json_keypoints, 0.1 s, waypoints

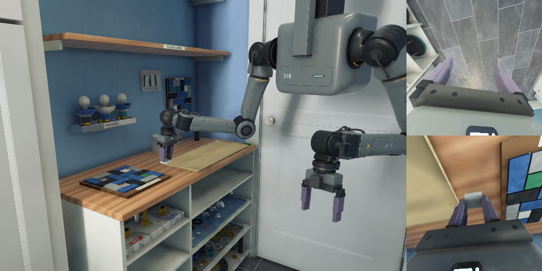R 378 -538 61, 4 -14 -99, 95 31 -1, 36. L 267 218 55, 9 5 -99, 2 100 5, 94. Base. Camera 1032 674 465, -57 -79 -21, -81 59 0
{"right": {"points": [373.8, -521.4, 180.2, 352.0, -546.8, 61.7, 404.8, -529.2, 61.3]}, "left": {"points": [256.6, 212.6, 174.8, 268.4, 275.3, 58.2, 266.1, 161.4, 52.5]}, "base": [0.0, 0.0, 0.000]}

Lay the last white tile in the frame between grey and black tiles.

{"right": {"points": [447.3, -499.6, 179.8, 430.0, -522.1, 61.0, 473.9, -509.6, 61.0]}, "left": {"points": [257.5, 212.3, 174.2, 269.3, 274.9, 57.6, 267.0, 161.1, 52.0]}, "base": [0.6, 0.3, 0.000]}
